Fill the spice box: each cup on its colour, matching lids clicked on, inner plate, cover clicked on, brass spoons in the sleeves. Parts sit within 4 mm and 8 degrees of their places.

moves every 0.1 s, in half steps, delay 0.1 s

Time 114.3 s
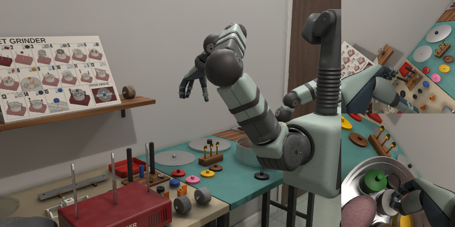C513 R600630614499600501427499569006t512530604i520549605m505550605r492536547e677546595 L520552528500600500564500423081t513510603i518411604m503411605r489410602e531520448

R503502499t500501500i500501500m500500501
R503498497t500499500m500501500
R503496497i500501500
Rt500499500i500501500m500502500
R502492496t500499500i500501500m500502500
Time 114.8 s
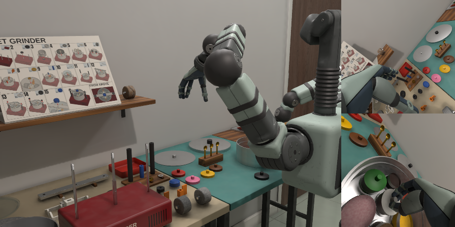C513 R600630614500600500427500569010t512528604i520551605m505551605r492536547e678546594 L519552528500600500564500424081t513510603i518411604m503411605r489410602e531520448

R497474497t500496500i500504500m500505500
R488452492t500499500i500501500m500502500
R466436482500494500500t500496500i500503500m500503500r500500501
R443432472500488500500i500502500r500499504
R420448464500478500500t501497500
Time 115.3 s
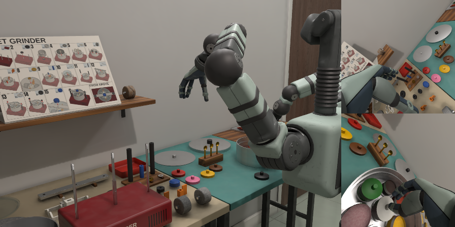C513 R595620612500600500426500567016t512525604i520554605m505555605r492536547e676541592 L520552528500600500564500423081t513510603i518411604m503411605r489410602e531520448

R406468455500470500500i500502500r500499504
R399486452500468500500r500499504e415484503
R397494451500470500500r500499504e411492503
R397500451500470500500r500499503
R398502449501470503500
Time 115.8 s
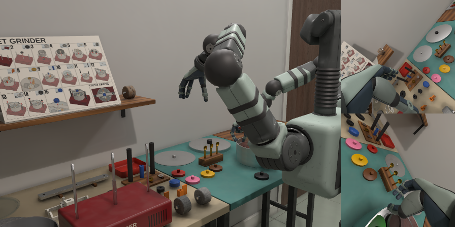C513 R570614600500600500411500546020t513523604i520556605m505556605r492534554e657533590 L519552528500600500564500423081t513510603i518411604m503411605r489410602e531520448

R401510451499468502500
R408520456499468502500
R428536465499478502500
R448548474
R472544485502498501500
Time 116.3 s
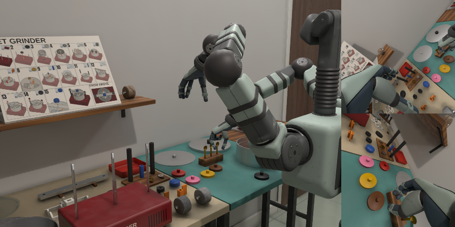C513 R547620589500600500403500524020t513523604i520556605m505556605r492534555e634536589 L519552528500600500564500423081t513510603i518411604m503411605r489410602e531520448

R492532494
R501518498
hold
hold
hold
hold
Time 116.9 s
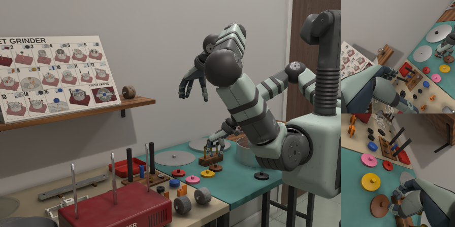C513 R545626588500600501403500523020t513523604i520556605m505556605r492534555e628540590 L519552528500600500564500423081t513510603i518411604m503411605r489410602e531520448

hold
R504498500
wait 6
R503514499
R503532499
R503546499e488534517
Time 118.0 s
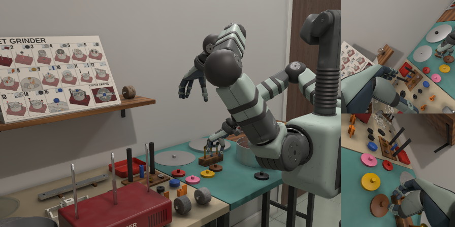C513 R545627588500600501403500523020t513523604i520556605m505556605r492534555e628540590 L519552528500600500564500423081t513510603i518411604m503411605r489410602e531520448

R504548502e488536517
R504540502
R503526499
R502512496
hold
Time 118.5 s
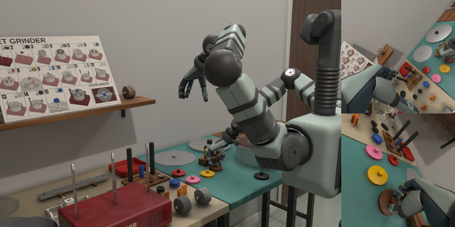C513 R545637588500600501403500523020t513523604i520556605m505556605r492534555e625547593 L519552528500600500564500423081t513510603i518411604m503411605r489410602e531520448

hold
hold
Rt500503500i500498500m500497500
Rt500504500i500496500m500495500
hold
Rt500504500i500496500m500495500
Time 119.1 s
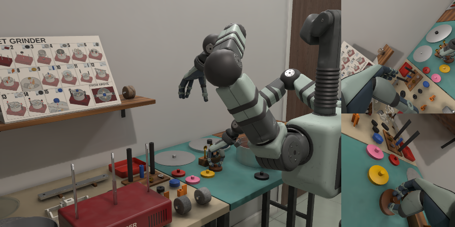C513 R545638588500600501403500523015t513526604i520554605m505553605r492534555e625547593 L519552528500600500564500423081t513510603i518411604m503411605r489410602e531520448

Rt500504500i500496500m500495500
Ri500496500
Rt500499500i500496500m500499500
Rt500504499i499499500m500498499
Rt501509497i499498499m500497498r500500498
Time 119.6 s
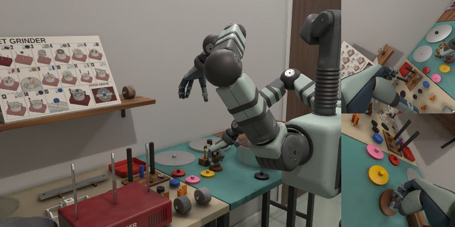C513 R545638588500600501403500523009t513527605i520549605m505549606r492534555e625547593 L519552528500600500564500423081t513510603i518411604m503411605r489410602e531520448

Rt501511497m500496498
Rt501508498r500500498
Rt500507498i500497499r500500498
Rr500500498
Ri499496499r500500498
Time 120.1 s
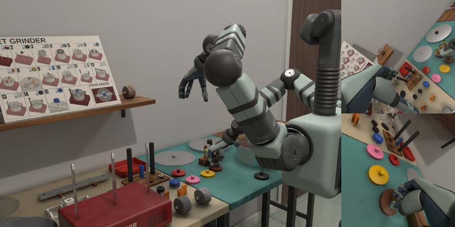C513 R545638588500600501403500523007t513529604i520550605m505548605r492534552e625547593 L519552528500600500564500423081t513510603i518411604m503411605r489410602e531520448

hold
R502488501r500500498
R502468501
R504440500
R511414500r500501498
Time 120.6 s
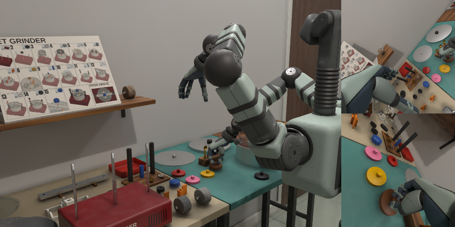C513 R545634588500600501403500523007t513529604i520550605m505548605r492534550e626546592 L519552528500600500564500423081t513510603i518411604m503411605r489410602e531520448

R526406505500496500500
R543412511500490500500
R558430518498482499500
R568452520498472499500
R580472523500466500500
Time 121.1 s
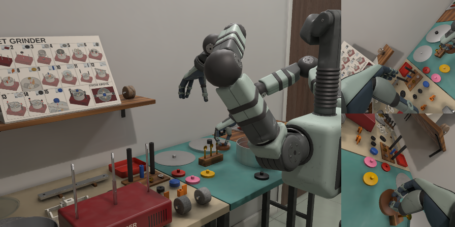C513 R555613591500600500401500514007t513529604i520550605m505548605r492535548e640534590 L519552528500600500564500423081t513510603i518411604m503411605r489410602e531520448

R590484525499462502500e599518519
R598492527499462502500e600526517
R601498528500462500500e595528508
R605500530501462498500
R601500528501462498500t499509497m500495498r500501499
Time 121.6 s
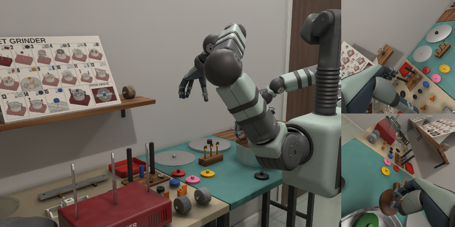C513 R579610598499600500402499481007t513529604i520550605m505548605r492535548e666538593 L520552528500600500564500423081t513510603i518411604m503411605r489410602e531520448

R601498528500462500500t499510497i500495498
R599500528500462500500m500494498
R591502526500462500500t500510497
R581504524501462498500
R571508519501468498500
